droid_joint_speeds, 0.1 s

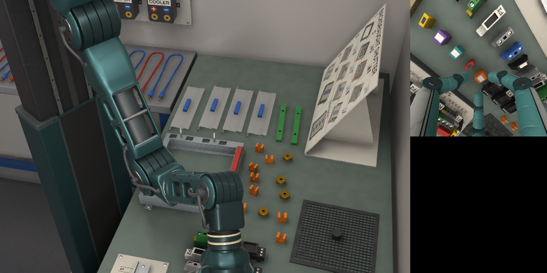R joints 7 27 100 -21 -91 -154, 549 -96 106, 0 -1 -100, -76 64 -1, 38, tips 0 -27 152, 24 14 153, -24 14 153. Torso joints 714. Base. Camera 950 -498 1022, -55 51 -66, 70 71 -4

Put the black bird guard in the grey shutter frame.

[-0.51, -0.01, 0.08, 0.00, -0.07, -0.03, 0.74, 0.000, 0.000, 0.000, 0.000, 0.000, 0.000, 0.000, 0.000, 0.000, 0.000, 0.000, 0.000, 0.00]
